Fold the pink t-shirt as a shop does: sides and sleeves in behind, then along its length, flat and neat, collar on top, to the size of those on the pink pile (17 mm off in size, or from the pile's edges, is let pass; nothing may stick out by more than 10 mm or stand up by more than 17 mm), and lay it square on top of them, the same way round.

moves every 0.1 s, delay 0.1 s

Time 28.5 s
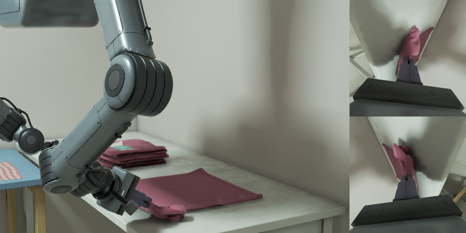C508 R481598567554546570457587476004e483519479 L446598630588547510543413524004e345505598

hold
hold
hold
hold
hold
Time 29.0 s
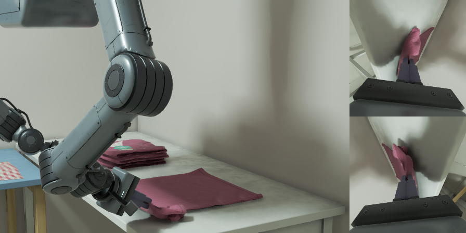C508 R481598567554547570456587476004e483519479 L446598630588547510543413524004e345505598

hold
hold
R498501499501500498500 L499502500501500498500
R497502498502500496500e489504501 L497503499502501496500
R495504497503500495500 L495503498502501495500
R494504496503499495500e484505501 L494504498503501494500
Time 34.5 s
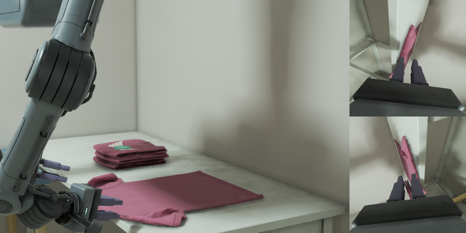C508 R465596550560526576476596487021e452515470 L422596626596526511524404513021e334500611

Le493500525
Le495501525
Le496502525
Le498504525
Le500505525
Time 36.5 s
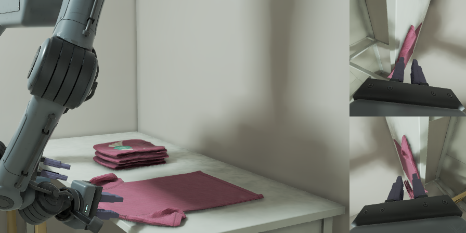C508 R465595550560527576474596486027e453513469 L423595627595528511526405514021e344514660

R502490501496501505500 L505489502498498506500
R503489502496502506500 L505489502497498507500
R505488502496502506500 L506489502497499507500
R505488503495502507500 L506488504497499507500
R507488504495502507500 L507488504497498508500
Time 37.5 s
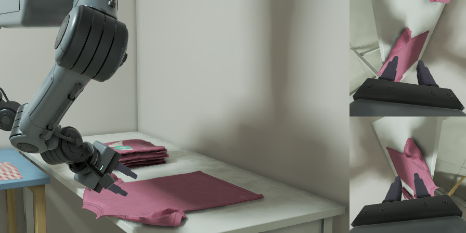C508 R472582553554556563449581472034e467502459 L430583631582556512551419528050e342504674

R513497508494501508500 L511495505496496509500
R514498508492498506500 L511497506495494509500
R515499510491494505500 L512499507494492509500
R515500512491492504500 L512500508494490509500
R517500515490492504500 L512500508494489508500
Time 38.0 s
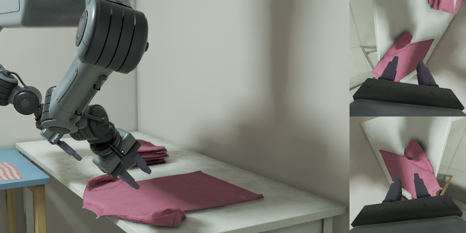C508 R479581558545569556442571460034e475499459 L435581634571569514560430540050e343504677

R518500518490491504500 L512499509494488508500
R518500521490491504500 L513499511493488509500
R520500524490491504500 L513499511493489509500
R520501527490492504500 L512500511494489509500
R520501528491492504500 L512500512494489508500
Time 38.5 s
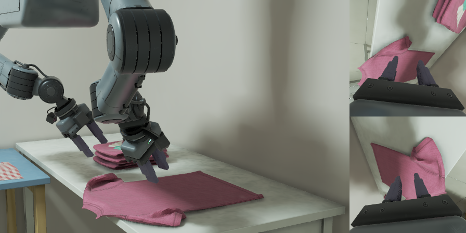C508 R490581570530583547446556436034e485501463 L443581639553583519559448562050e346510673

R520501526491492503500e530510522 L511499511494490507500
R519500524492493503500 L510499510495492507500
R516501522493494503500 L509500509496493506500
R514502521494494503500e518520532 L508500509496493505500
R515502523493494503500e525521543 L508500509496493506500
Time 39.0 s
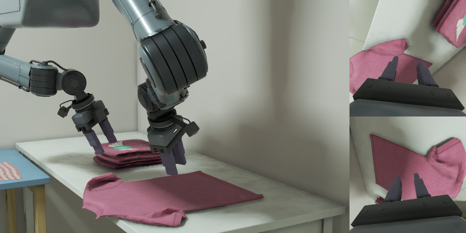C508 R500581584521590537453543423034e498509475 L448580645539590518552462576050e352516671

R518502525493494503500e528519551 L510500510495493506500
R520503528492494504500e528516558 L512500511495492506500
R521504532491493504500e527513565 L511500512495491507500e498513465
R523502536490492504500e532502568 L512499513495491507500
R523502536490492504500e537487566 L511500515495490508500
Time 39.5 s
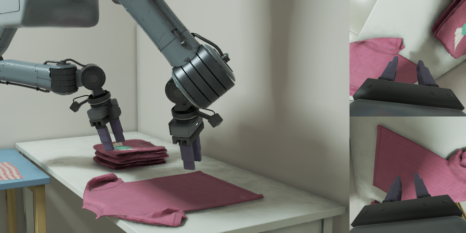C508 R510582598513595528460531414034e512518503 L454580650527595515545474586050e354521663

R525502536491493503500e537476562 L512500514494491507500
R525503536492493503500e532471558 L512500514494492506500
R523503535492493503500e524470556 L510500512495492507500
R523502535493494503500e516470554 L511499513496492506500
R522502534494495502500e510471552 L511499513496492506500
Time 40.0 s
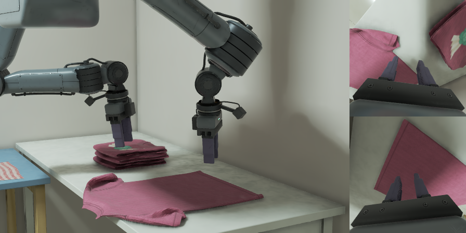C508 R524584620504599511472512405034e529506537 L460580659511599507531490595050e365532645

R521502529494495502500e504473550 L509500510496493505500
R520502527494495502500e496480547 L508500510497494505500
R518502526495496502500 L508500510497495505500
R513502520497497501500 L506500508498496503500
R507501509 L503500503499498501500
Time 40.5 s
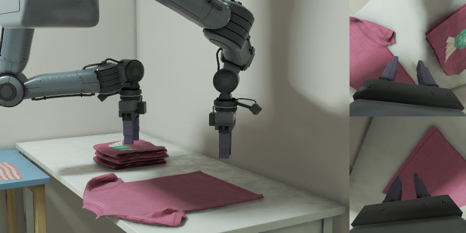C508 R535585636499600501480501402034e529493564 L465580665501600501520499598050e378536646

hold
hold
hold
hold
R500500500499500500500
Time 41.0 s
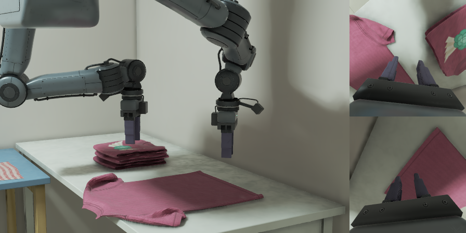C508 R536585637500600501481501402034e527492568 L465580665500600500518500598050e380537646

R500501501
hold
hold
hold
B500499502
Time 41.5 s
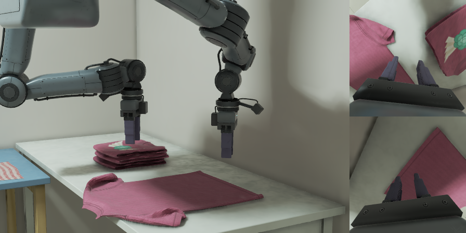C508 R536585637500600500481500402034e527492569 L465580665500600500519499598050e380537646

B501495510
B502489522
B503483534
B504477544
B506472554
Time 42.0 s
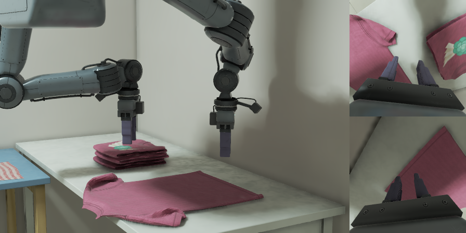C508 R535585641500600500489500401034e530492572 L462580664500600500511500599050e378537640

B507468562
B508465569
B508463573
B508462576
B509461576
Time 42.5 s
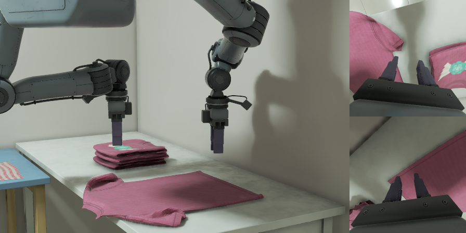C508 R529585654500600500514500401034e541492585 L453580657500600500485500599050e378537615

B509462574
B508464571
B507467566
B506470558
B505475550
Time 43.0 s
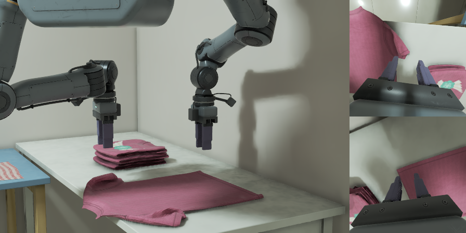C508 R520585665500600500538500408034e550492603 L446580649500600501461500592050e385537587

B504480540
B503485529
B501491517
hold
hold
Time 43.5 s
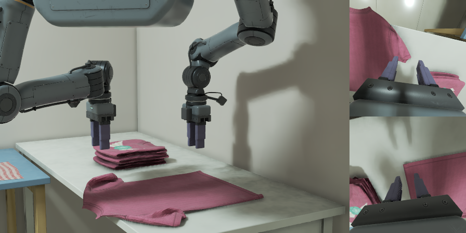C508 R514585670500600500551500414034e552492613 L443580644500600501449500586050e391537574

hold
hold
hold
hold
hold
R501506499 L507506496500499500484
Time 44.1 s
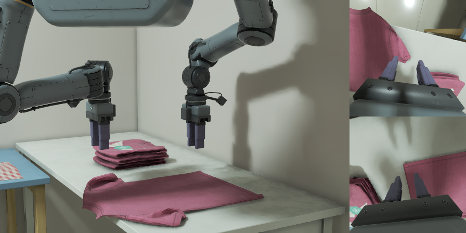C508 R514585670500600500550500414034e552492613 L443580644500600501449500586050e391537574

R501512499 L515513492
R501516497 L519518489500498500500
R501517498500501500500 L520520489500498500500
R502519498 L520521489500498500500
R502519499 L519521490500497500500
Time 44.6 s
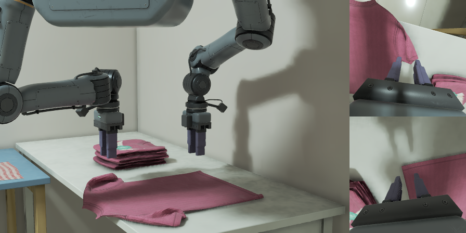C508 R515591669500600499550500413034e550495612 L449586641500600500447499585034e393537574

R501518498 L515521491500497499500
R500517499 L511520493500497499500
R500516499501501500500 L506519496499497500500
R501514499 L502517499500497500500
R501512500 L501514500500496500500
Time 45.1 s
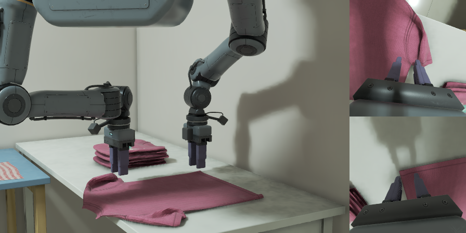C508 R515602668500600500549500413034e546499611 L458599636500600500442500582034e399538571

R500510500 L500513500500496500500
R499508501 L500510501500497500500
R500506500 L499507501500498500500
L496504503
R500501500 L494502504
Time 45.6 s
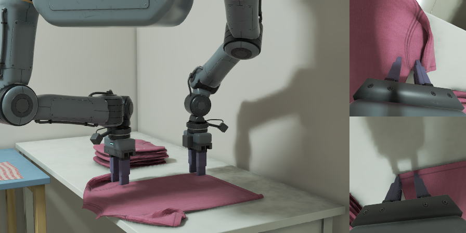C508 R515607668500600500549500413034e543501611 L458605636500600500437500578034e403538569

L493500504
L491500505
L490500506
L489501507
L489501507
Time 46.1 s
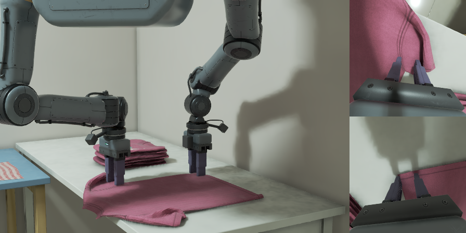C508 R515607668500600500549500413034e543501611 L454606639500600500437500578034e403538567

L488500507
L488500508
L489500508
L489500507
L488500507
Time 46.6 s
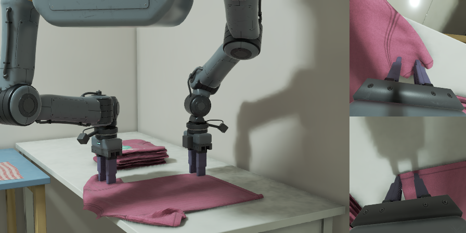C508 R515607668500600500549500413034e543501611 L447606643500600500437500578034e405538566

L489500507
L491500507
L491500506
L492500505
L493500505
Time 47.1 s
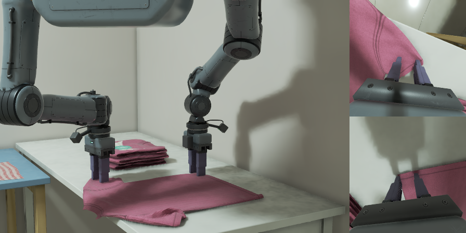C508 R515607668500600500549500413034e543501611 L442606647500600500437500578034e407538566

L494500504
L496500502
hold
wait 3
L501500500
hold
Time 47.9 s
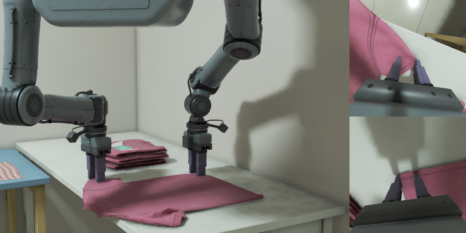C508 R515607668500600500549500413034e543501611 L439606648500600500437500578034e407538566

hold
hold
R500501500 L499501501
L498502501500499500500
R500502500 L498503501
L498504501
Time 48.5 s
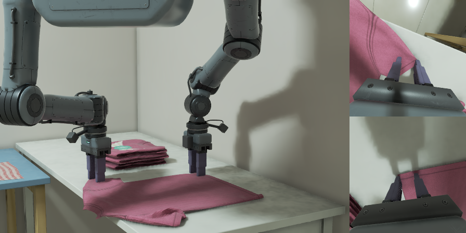C508 R515607668500600500549500413034e543501611 L439606649500600500437500578034e407539566

R500502499
hold
hold
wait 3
R500502500500500500497 L500501500501500500497
L500502500
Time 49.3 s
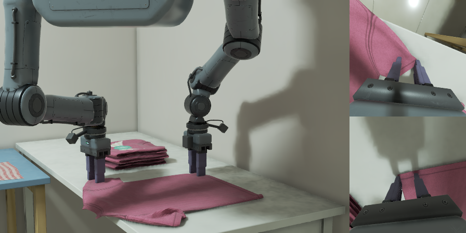C508 R515607668500600500549500413034e542501611 L438607649500600500437500577034e408539566

L499502499500500500500
R500502499500500500508 L499502499499500500497
hold
R500502500500500501497 L500503499500500500497
hold
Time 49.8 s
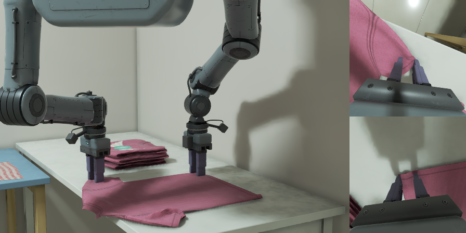C508 R516607668500600500549500413031e542501611 L438607649500600500437500577028e408539566

R500502499 L500502499500500500497
R500502499500500500497
L500502499500500500497
R499502499500500500497
L500503499500500500497
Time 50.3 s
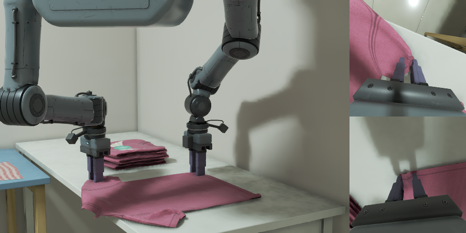C508 R516607668500600499549499413023e542500611 L438607650501600501436500577020e409539566

R500502499500500500497
L499502498500500501497
R500502499500500500497
L499502499499500500497
R499502499500500501497 L500503499
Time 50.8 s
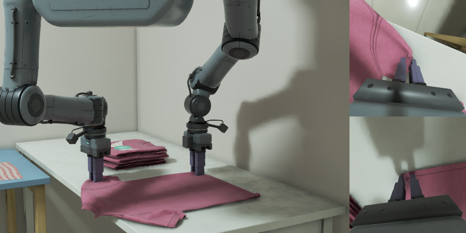C508 R516607668500600499549499413018e542500611 L438607650500600501436499577011e408539566

L500503499500500500497
R500503499500500500497
L499502498500500500497
R500502499500500500497
L499503498
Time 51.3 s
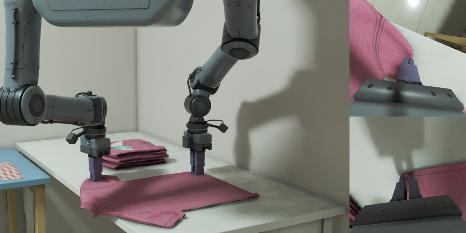C508 R516607669500600499549499413009e541500611 L438607650500600501436500577003e408538566

R499503499500500500497
hold
hold
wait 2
R500503499500500501496
hold
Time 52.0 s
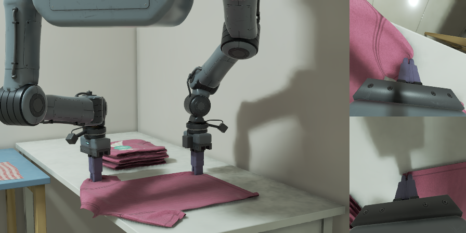C508 R516607669501600499549499413004e541500611 L438607650500600501436500577003e408538566

hold
R500502498500500500508
hold
hold
hold
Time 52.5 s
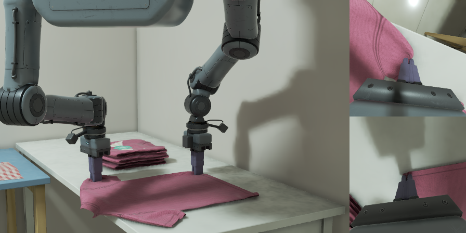C508 R515607669500600500549500413003e542500611 L438607650501600501436500577003e409539566

R500503499500501500508
hold
hold
R500500498503500502505 L501496496499501501500
R501497497505500503500 L502488493499503501500
R502495496506499504500 L504483492501503501500
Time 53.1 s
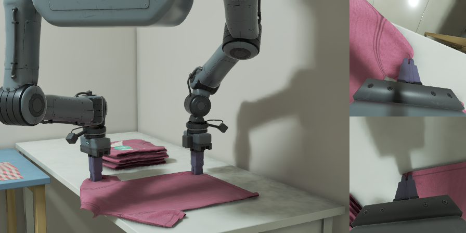C508 R515607669499600501549501413004e544501610 L438606649500600500437500578003e407539566

R502493497507500504500 L505481491501503501500
R502492497507500504500 L506479490502503501500
R502492496507500504500 L507478487502503501500
R502492495508500505500 L508479484502503502500
R503492494508500505500 L510479483503503502500
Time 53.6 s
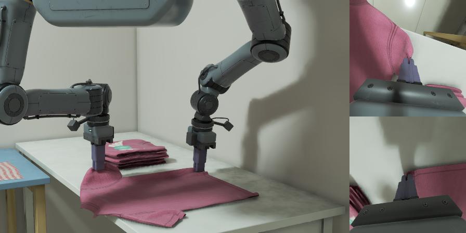C508 R517603667492599514548516414003e561502603 L441595644498600503442496581003e395537566

R504492493509500505500 L511480480503504502500
R503493493509500505500 L512482478503504502500
R504494492509500505500 L514484476503504502500
R505494492509500505500 L515486475504504503500
R505495492510500505500 L515490474504504503500
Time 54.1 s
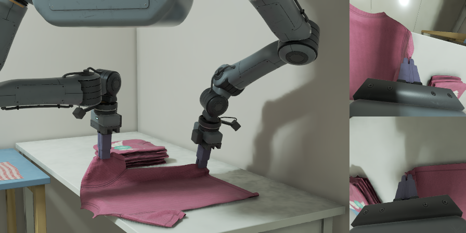C508 R518599663483594529546534418003e577503591 L448585632494599510448489584003e377532577

R505496492510500506500 L515493473504504503500
R505498491509500506500 L516497471504504503500
R505499491509500505500 L516501472505504503500
R504500492510500505500 L515505474505503504500
R505501492510500505500 L515508475505504504500
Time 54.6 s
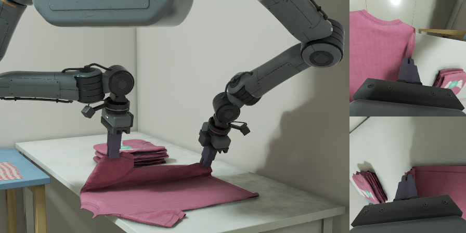C508 R521597658474585545542552425003e587504578 L456582617488597520455477586003e372528600

R505502492509500505500 L516511475505504504500
R504503492509500505500 L514514477505503504500
R504504493509500505500 L512516480505503504500
R504505494509500505500 L510517482505504504500
R502506495508500505500 L509518484504503504500
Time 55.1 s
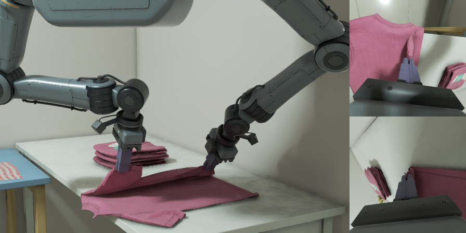C508 R523598654468575558537566435003e591506566 L463587605483594530462466586003e386530612

R502506496508500504500 L508519486504503504500
R502505497508500504500 L506519488505503504500
R502505497507500504500 L505518491505502504500
R501505498506500503500 L504517492504502503500
R501505498505500502500 L503515494503502503500
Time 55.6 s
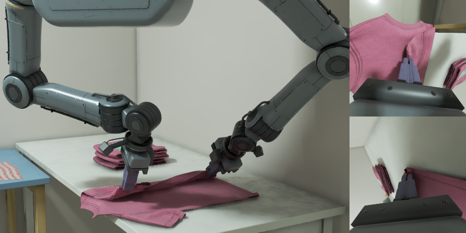C508 R525601652461561569530579446003e591510560 L467599597477588541471454584003e400533613

R500503498503500502500 L502509497
R500501500
hold
hold
hold
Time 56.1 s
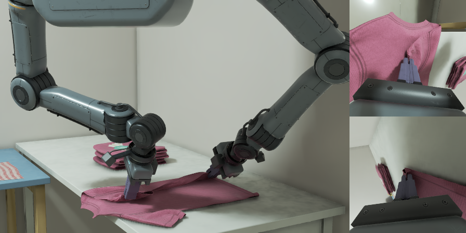C508 R525602651460557571528582450003e589511559 L468603596475587543474451583003e404534612

hold
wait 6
R500500500500500500517 L500500500500500500517
hold
hold
hold
